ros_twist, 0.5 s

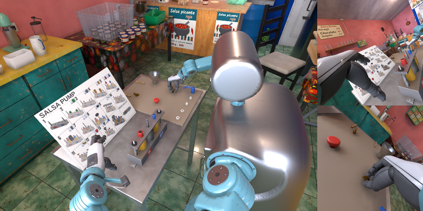R 452 -460 23, 0 0 -100, 95 -32 0, 8, tips 16 34 124, 21 57 125, 4 56 125. L 487 194 176, 15 -62 -77, -64 53 -56, 96, tips 15 12 123, 21 -106 124, 4 -106 125. Base. Camera 153 509 730, 30 -71 -63, -93 -36 -3

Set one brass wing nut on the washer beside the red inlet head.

right_twist: {linear: {x: -0.001, y: 0.002, z: 0.036}, angular: {x: 0.00, y: 0.00, z: 0.00}}
right_gripper: {position: 0.000}
right_thumb: {thumb_x: 0.000, thumb_y: 0.000, thumb_z: 0.000}
right_index: {index_x: 0.000, index_y: 0.000, index_z: 0.000}
right_middle: {middle_x: 0.001, middle_y: -0.002, middle_z: 0.000}
left_twist: {linear: {x: 0.000, y: 0.000, z: 0.000}, angular: {x: 0.00, y: 0.00, z: 0.00}}
left_gripper: {position: 0.096}
left_thumb: {thumb_x: 0.000, thumb_y: 0.000, thumb_z: 0.000}
left_index: {index_x: 0.000, index_y: 0.000, index_z: 0.000}
left_middle: {middle_x: 0.000, middle_y: 0.000, middle_z: 0.000}
cmd_vel: {linear: {x: 0.000, y: 0.000}, angular: {z: 0.000}}
